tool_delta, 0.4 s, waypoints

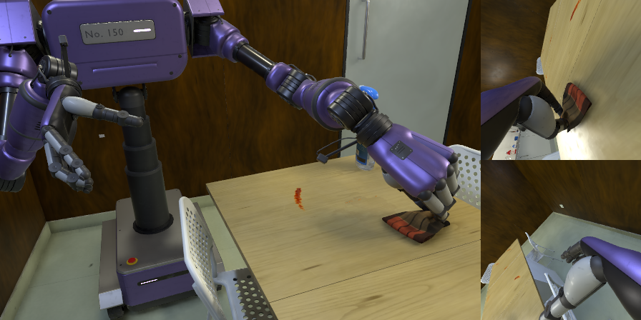R -336 295 811, 87 39 -30, -44 37 -82, 168, tips 26 -19 216, 37 182 218, 7 183 219, -22 184 213, -49 181 180. L 457 496 761, 58 80 17, -31 2 95, 0, tips 25 -68 216, 28 -97 218, 11 -78 109, -18 -75 98, -39 -73 89. Camera 1272, -2 40 92, 100 6 0

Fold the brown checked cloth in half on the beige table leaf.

R500500500500500500500t500500500i500500500m500500500r500500500l500500500 L489501511500500500500t504471489i505529488m500500500r500499500l501500500
